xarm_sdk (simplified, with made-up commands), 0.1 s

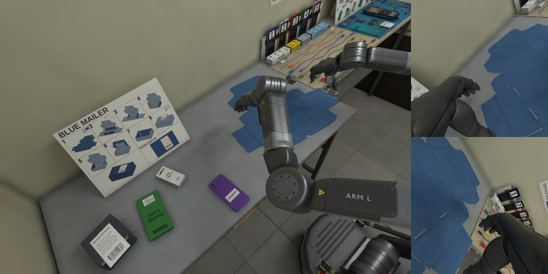R 544 -230 908, -4 -35 -94, 100 -3 -4, 90, tips 15 -5 125, 21 100 125, 4 99 125, -12 100 122, -28 99 105. L 608 136 935, -3 1 -100, -99 16 3, 90, tips 15 5 124, 21 -99 126, 4 -99 125, -12 -100 122, -28 -99 105. Base. Camera 177 598 1575, 57 -31 -76, -62 -78 -14
right.set_servo_cartesian([544.3, -230.2, 908.2, -177.8, 20.5, 88.9])
right.set_gripper_position(794)
right.move_thumb(15.1, -5.2, 124.5)
right.move_index(21.0, 99.5, 125.1)
right.move_middle(4.0, 99.4, 125.3)
right.move_ring(-12.4, 99.7, 121.7)
right.move_little(-28.2, 99.5, 104.9)
left.set_servo_cartesian([607.8, 136.1, 934.7, 178.2, 0.1, -99.0])
left.set_gripper_position(794)
left.move_thumb(15.1, 5.4, 124.4)
left.move_index(21.0, -99.3, 125.7)
left.move_middle(4.1, -99.2, 125.3)
left.move_ring(-12.4, -99.9, 121.6)
left.move_little(-28.1, -99.5, 104.9)
base.move(0.0, 0.0, 0.0)

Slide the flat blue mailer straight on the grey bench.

right.set_servo_cartesian([557.0, -253.0, 883.2, -178.7, 23.4, 81.5])
right.set_gripper_position(796)
right.move_thumb(15.2, -5.5, 124.5)
right.move_index(21.0, 99.6, 125.0)
right.move_middle(4.0, 99.0, 125.3)
right.move_ring(-12.5, 100.0, 121.7)
right.move_little(-28.2, 100.0, 104.5)
left.set_servo_cartesian([623.9, 123.4, 885.5, 178.2, 0.2, -99.6])
left.set_gripper_position(796)
left.move_thumb(15.3, 5.9, 124.2)
left.move_index(20.9, -99.0, 125.4)
left.move_middle(4.1, -99.7, 125.2)
left.move_ring(-12.5, -100.1, 121.6)
left.move_little(-28.1, -100.0, 104.5)
base.move(0.0, 0.2, 0.0)
